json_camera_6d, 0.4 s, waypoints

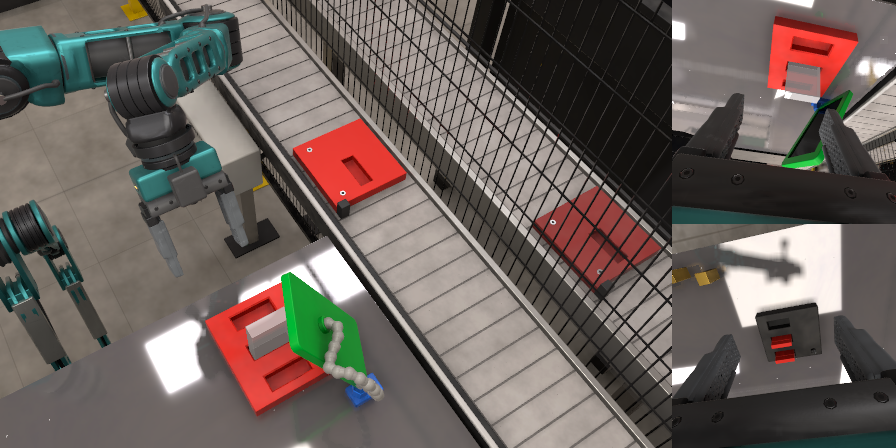R -429 209 647, -3 56 83, 85 -42 32, 94. L -158 31 825, 25 86 44, 85 -41 32, 76. Camera 872, 3 -56 -83
{"right": {"position": [-0.429, 0.209, 0.647], "rotation": [-0.526, -0.712, 0.465, 0.850, -0.420, 0.318], "gripper": 0.094}, "left": {"position": [-0.158, 0.031, 0.825], "rotation": [-0.456, -0.294, 0.840, 0.853, -0.412, 0.320], "gripper": 0.076}}

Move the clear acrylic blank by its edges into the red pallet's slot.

{"right": {"position": [-0.429, 0.209, 0.647], "rotation": [-0.526, -0.712, 0.465, 0.850, -0.420, 0.318], "gripper": 0.094}, "left": {"position": [-0.103, 0.098, 0.871], "rotation": [-0.393, -0.103, 0.914, 0.850, -0.419, 0.318], "gripper": 0.076}}
